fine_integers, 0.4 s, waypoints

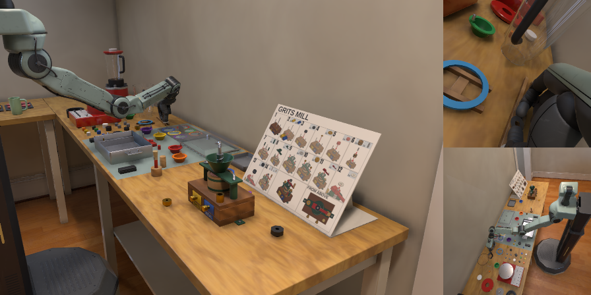R 735 329 788, 1 5 -100, 16 99 5, 7, tips 22 36 128, 24 73 131, 8 52 81, -13 48 73. Base. Camera -83 -1531 1327, 51 79 -33, 84 -54 0
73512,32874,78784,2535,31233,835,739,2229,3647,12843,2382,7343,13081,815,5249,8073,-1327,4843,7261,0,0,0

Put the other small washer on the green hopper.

73552,32784,79810,2555,31288,778,0,2275,3981,12680,2433,6922,12932,815,5300,7653,-1330,4996,6857,11,0,4
